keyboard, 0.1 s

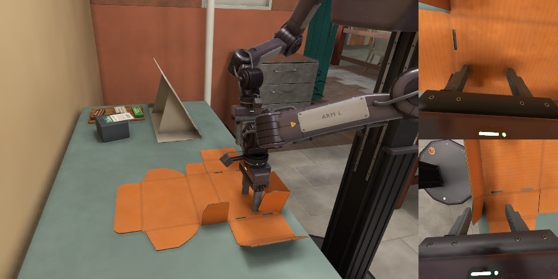R 149 426 853, 4 99 -16, -97 0 -23, 62. L 140 517 652, 0 100 -1, -23 1 97, 70. Base. Camera 1314, 2 45 89, 100 -4 0

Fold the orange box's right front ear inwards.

R> d21 w10 L> f4
